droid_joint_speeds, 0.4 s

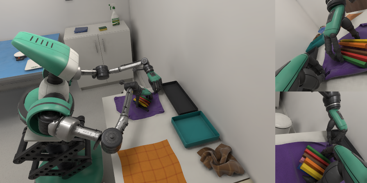R joints 92 32 -70 102 57 -71 33, 597 4 17, 0 0 -100, 82 57 0, 94, tips 15 -8 124, 21 100 126, 4 103 125, -12 102 121, -27 99 105. L joints 82 20 -35 55 91 -77 -62, 706 73 23, 7 -34 -94, -20 92 -34, 0, tips 15 -45 122, 20 -56 126, 4 -53 124, -13 -49 122, -27 -52 109. Torso joints 88. Base. Camera 399 -846 802, 15 77 -63, 97 -24 -5

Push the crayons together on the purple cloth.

[0.00, 0.00, 0.00, 0.00, 0.00, 0.00, 0.00, 0.11, 0.000, 0.007, 0.000, 0.000, -0.002, 0.001, 0.000, -0.001, 0.000, 0.000, -0.014, 0.000, 0.001, -0.009, 0.005, 0.00, 0.00, 0.00, 0.00, 0.00, 0.00, 0.00, 1.00, 0.000, 0.000, 0.000, 0.000, 0.000, 0.000, 0.000, 0.000, 0.000, 0.000, 0.000, 0.000, 0.000, 0.000, 0.000, 0.000, 0.000, 0.000, 0.000]
